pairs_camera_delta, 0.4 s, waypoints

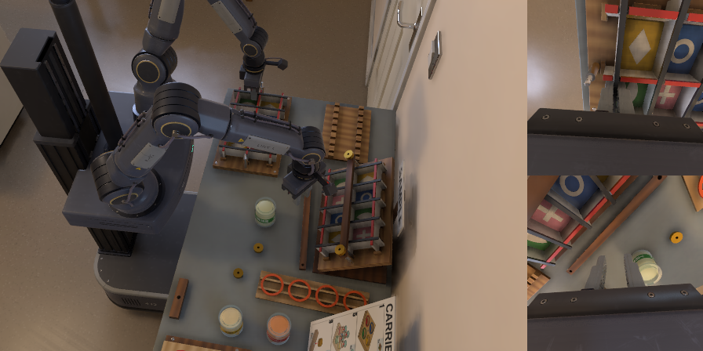R 99 55 1301, -2 55 83, -72 57 -39, 26. L -30 -263 1607, -1 55 83, -17 82 -55, 5. Base. Camera 1245, 1 -55 -83

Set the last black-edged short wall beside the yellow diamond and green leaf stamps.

R: position x=+0 y=+0 z=+0 rotation rx=-0.1 ry=+0.0 rz=-0.5 | L: position x=+0 y=+0 z=+1 rotation rx=-0.2 ry=+0.3 rz=+0.3 grip=+15 | base forward=+0 left=+0 turn_left=+0.0
